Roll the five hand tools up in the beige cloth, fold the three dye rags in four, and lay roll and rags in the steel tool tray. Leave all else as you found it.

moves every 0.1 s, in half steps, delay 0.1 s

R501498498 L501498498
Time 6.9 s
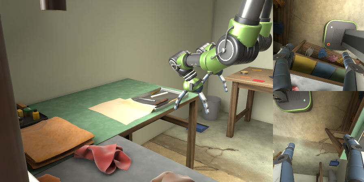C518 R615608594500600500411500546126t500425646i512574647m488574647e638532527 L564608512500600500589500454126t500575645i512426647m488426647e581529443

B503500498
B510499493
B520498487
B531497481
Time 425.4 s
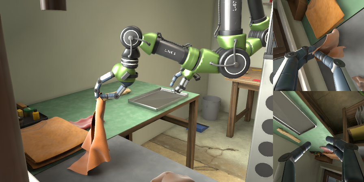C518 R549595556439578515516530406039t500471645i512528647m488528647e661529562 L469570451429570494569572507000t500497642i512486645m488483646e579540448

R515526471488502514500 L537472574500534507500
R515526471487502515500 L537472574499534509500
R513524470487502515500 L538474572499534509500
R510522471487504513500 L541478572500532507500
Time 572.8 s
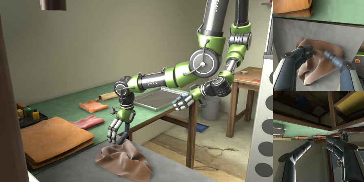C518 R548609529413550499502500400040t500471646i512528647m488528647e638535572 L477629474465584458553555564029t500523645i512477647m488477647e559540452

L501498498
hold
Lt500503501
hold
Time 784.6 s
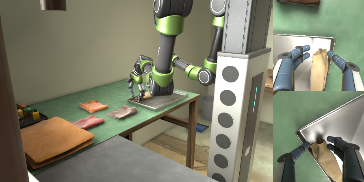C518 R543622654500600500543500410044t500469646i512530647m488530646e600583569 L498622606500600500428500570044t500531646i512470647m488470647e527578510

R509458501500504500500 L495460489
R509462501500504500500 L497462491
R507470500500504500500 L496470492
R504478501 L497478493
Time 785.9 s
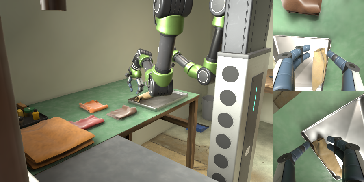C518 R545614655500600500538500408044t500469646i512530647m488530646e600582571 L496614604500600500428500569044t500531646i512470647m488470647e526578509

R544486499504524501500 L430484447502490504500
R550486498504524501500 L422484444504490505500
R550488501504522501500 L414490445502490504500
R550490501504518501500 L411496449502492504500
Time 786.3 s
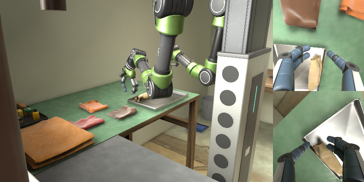C518 R552612655499600502527502404044t500469646i512530647m488530646e602583568 L485611597498600502425498566044t500531646i512470647m488470647e524580505

R550492501504516501500 L409502452502492504500
R550494501504516501500 L408504454504492505500
R550494501503516499500 L408504454504492505500
R550494501503516499500 L408504454504492505500
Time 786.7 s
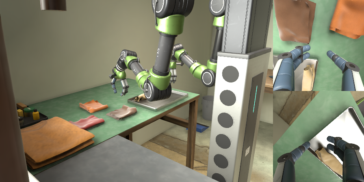C518 R560611656499600505517505402044t500469646i512530647m488530646e605583565 L470611589497600503422495562044t500531646i512470647m488470647e522580501

R550494501503516499500 L408508454502494504500
R552494499503516499500 L410512455502494504500
R553496497504516501500 L416522457502494504500
R551496496506518499500 L425530461502494504500
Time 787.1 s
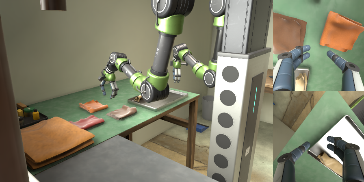C518 R569610656499600506508506401044t500469646i512530647m488530646e607584562 L455613582494600505420493559044t500531646i512470647m488470647e518580499

R542498495503516499500 L443532470502496504500
R531498494503512499500 L461526478502496504500
L479514488
R508500498 L490506493
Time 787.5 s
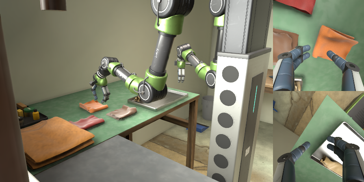C518 R576610656500600508499508400044t500469646i512530647m488530646e608584559 L444618577493600506418491557044t500531646i512470647m488470647e516580498

hold
hold
R501498498
hold
hold
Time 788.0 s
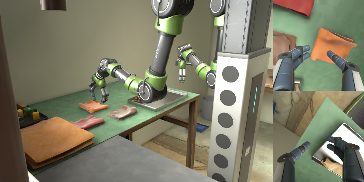C518 R577610656500600509498509400044t500469646i512530647m488530646e609584558 L443619576492600506418490556044t500531646i512470647m488470647e516580497

hold
L503500499
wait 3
L501502498500502500500
L501506498500504500500
L501514498498506499500
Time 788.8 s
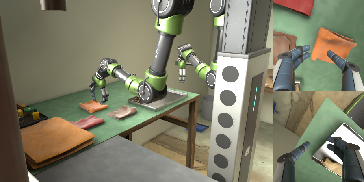C518 R577610656500600509498509400044t500469646i512530647m488530646e609584558 L443619576492600506418490556044t500531646i512470647m488470647e516580497

L501520498498508499500
L501526498497510498500
L502528497498512496500
L502530497498512496500
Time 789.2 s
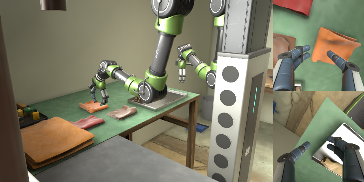C518 R577610656500600509498509400044t500469646i512530647m488530646e609584558 L443622576493600505420491560044t500531646i512470647m488470647e516580497

L502530497498512496500
L501530498
L501528498500506500500
L501522498
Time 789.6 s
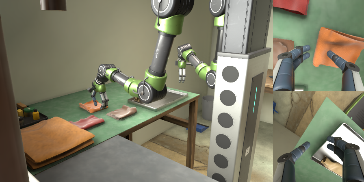C518 R577610656500600509498509400044t500469646i512530647m488530646e609584558 L443627576495600504424494565044t500531646i512470647m488470647e516580497

L501514498
L501506498
hold
hold
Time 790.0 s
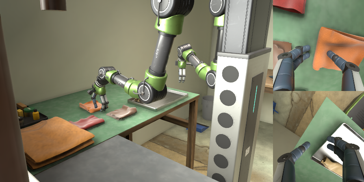C518 R577610656500600509498509400044t500469646i512530647m488530646e609584558 L443630576495600504425494566044t500531646i512470647m488470647e516580497

L501500498
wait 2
L500500500498496499500t500495500i500505500m500505500
L498502503498492496500
L497502505t500495500i500505500m500505500
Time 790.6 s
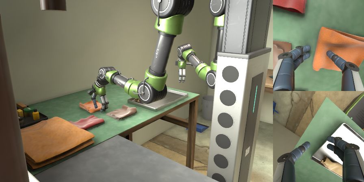C518 R577610656500600509498509400044t500469646i512530647m488530646e609584558 L443631576495600504424494565040t500529646i512472647m488472647e516580497

L497500505t500495500i500505500m500505500
L496500502502498501500t500495500i500505500m500505500
L496500502t500495500i500505500m500505500
L496498502500500500500t500495500i500505500m500505500
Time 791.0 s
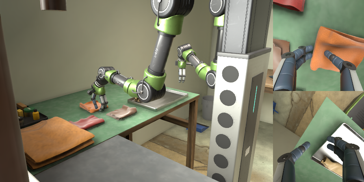C518 R577610656500600509498509400044t500469646i512530647m488530646e609584558 L442631577496600503423495563028t500523646i512478647m488478647e515580498

L495498504497500498500t500495500i500505500m500505500
L494498505496500495500t500495500i500505500m500505500
L494498505495500494500t500494500i500505500m500505500
L492498504495500494500t500494500i500505500m500505500
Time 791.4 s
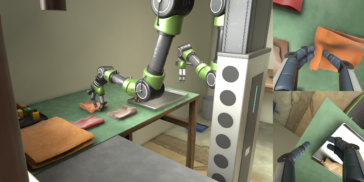C518 R577610656500600509498509400044t500469646i512530647m488530646e609584558 L441631578498600502422497563017t500518646i512484647m488483647e513579500

L493498503495500494500t500494500i500506500m500506500
L493498503495500494500t500494500i500506500m500506500
L495498504t500494499i500507499m500507499
L495500504500500500500t500494499i500507499m500507499
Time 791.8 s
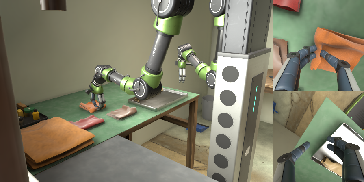C518 R577610656500600509498509400044t500469646i512530647m488530646e609584558 L440631578501600499422502563007t500512646i512487648m488487647e511578503

L496500502503500502500t500494499i500508498m500507499
Lt500494500i500507499m500507499
Lt500499500i500508499m500508499
L500500500t500494497i500506497m500506497
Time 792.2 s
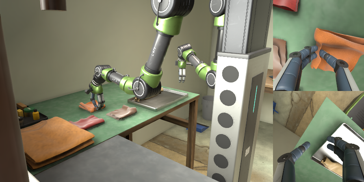C518 R577609656500600509498509400044t500469646i512530647m488530646e609584558 L440630579501600500422501563002t500509647i512490648m488490648e510578503

Lt500487494i500512495m500512495
Lt500480490i500516492m500516492
Lt500480490i500517492m500517492
hold
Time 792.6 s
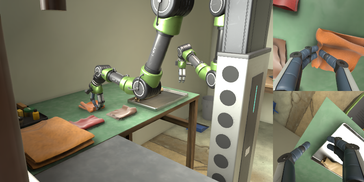C518 R577610656500600509498509400044t500469646i512530647m488530646e609584558 L440631579501600500422501563000t500508646i512492648m488491648e510578503

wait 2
L501496498502500504500
L501490498504500505500
L503480499508498510500
L502468501511498512500
L503460499511496515500
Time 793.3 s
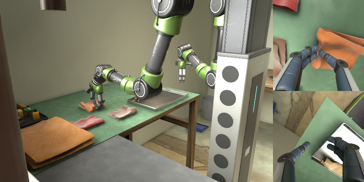C518 R577610656500600509498509400044t500469646i512530647m488530646e609584558 L440629579497600502422497563000t500508646i512492648m488491648e511578502

L502454501513496516500
L504454501513496516500
L506454502513498516500
L512456501510498514500
